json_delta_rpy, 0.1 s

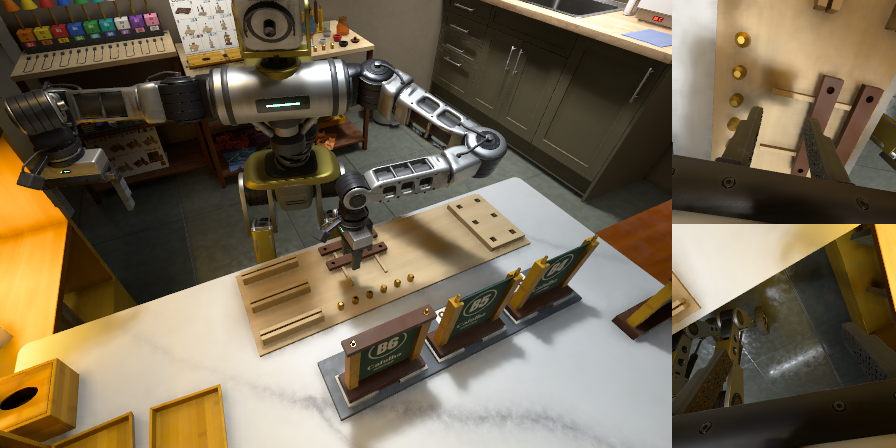R 249 -401 1033, 0 0 -100, 0 -100 0, 110. L 324 117 853, 0 0 -100, -97 -26 0, 42. Base. Camera 854 4 1512, -70 10 -71, 16 99 -1

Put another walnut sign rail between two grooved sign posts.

{"left": {"position": {"x": -14.0, "y": 0.3, "z": -8.7}}}
